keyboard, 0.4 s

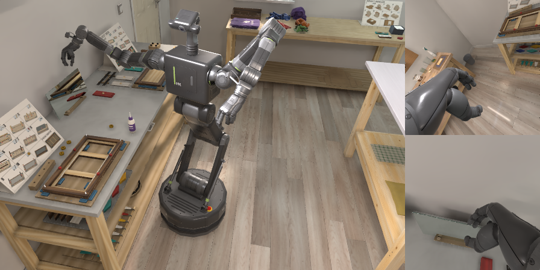R -838 830 1775, -4 91 -41, -93 11 35, 26, tips 15 26 124, 24 67 126, 6 67 125, -10 40 66, -22 39 60. L 112 758 1047, 0 100 0, 75 0 66, 46, tips 15 -16 124, 24 -77 125, 6 -77 125, -10 -40 66, -22 -39 60. Base. Camera 1119, 1 62 79, 100 -1 0

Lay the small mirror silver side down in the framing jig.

R> a41 f19 s19 i12 q9 l7
